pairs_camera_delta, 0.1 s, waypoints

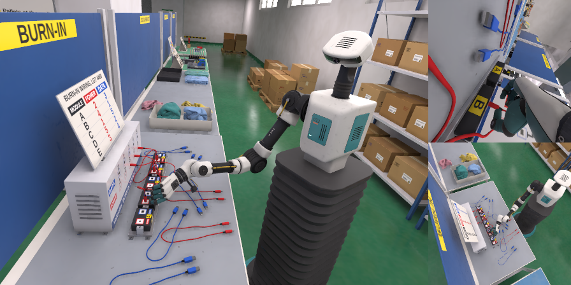R -274 229 1085, -95 29 8, 6 44 -89, 13, tips 18 27 106, 17 67 107, 7 43 71, -10 41 61, -22 39 56. Base. Camera 1619, 8 -89 -44

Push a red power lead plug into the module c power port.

position x=+75 y=-15 z=+2 rotation rx=+0.1 ry=+0.1 rz=-0.1 grip=-2 thumb thumb_x=+0 thumb_y=+2 thumb_z=+0 index index_x=+0 index_y=-2 index_z=+0 middle middle_x=+0 middle_y=+0 middle_z=+3 ring ring_x=+0 ring_y=+0 ring_z=+5 little little_x=+1 little_y=+0 little_z=+3 | base forward=+0 left=+0 turn_left=+0.0
